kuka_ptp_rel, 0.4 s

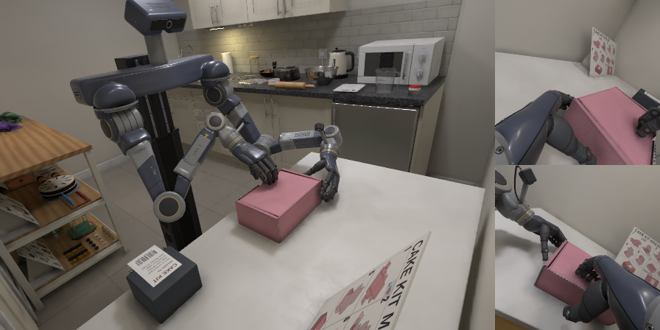R joints -1 39 -63 115 -8 -105 65, 423 50 89, 22 13 -97, 97 -2 22, 66, tips 15 6 125, 21 87 125, 4 89 125, -13 86 122, -27 89 109. L joints 25 38 -14 64 74 -89 -7, 551 129 49, -33 -80 -50, -92 38 0, 96, tips 15 12 123, 21 -106 124, 4 -106 125, -13 -107 122, -28 -104 102. Torso joints 553. Base. Camera 943 -572 546, -62 65 -45, 76 65 -11

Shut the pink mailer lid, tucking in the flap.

R: PTP_REL {A1 -0.70, A2 0.96, A3 0.94, A4 0.13, A5 0.67, A6 -0.95, A7 -0.24}
R: GRIP(61.3)
R: SET_middle({middle_x 0.5, middle_y -0.2, middle_z 1.2})
R: SET_ring({ring_x 0.0, ring_y 1.4, ring_z 0.0})
